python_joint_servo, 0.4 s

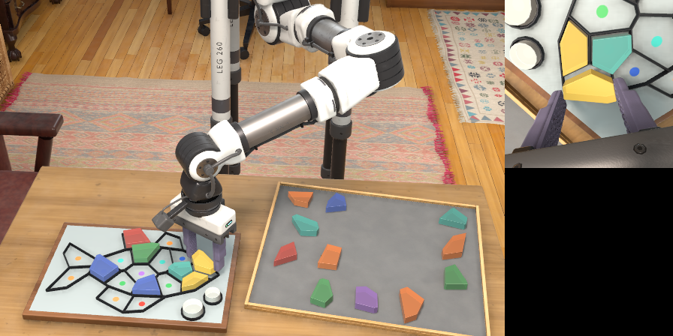R joints -34 101 103 98 81 76 -31, 753 -124 48, 1 0 -100, -52 -85 -1, 52. Torso joints 668. Base. Camera 1680 18 946, -80 -5 -60, -6 100 0
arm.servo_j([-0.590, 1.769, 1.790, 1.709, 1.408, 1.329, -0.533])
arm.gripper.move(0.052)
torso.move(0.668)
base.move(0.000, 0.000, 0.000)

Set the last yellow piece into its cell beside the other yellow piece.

arm.servo_j([-0.586, 1.754, 1.806, 1.706, 1.424, 1.314, -0.535])
arm.gripper.move(0.042)
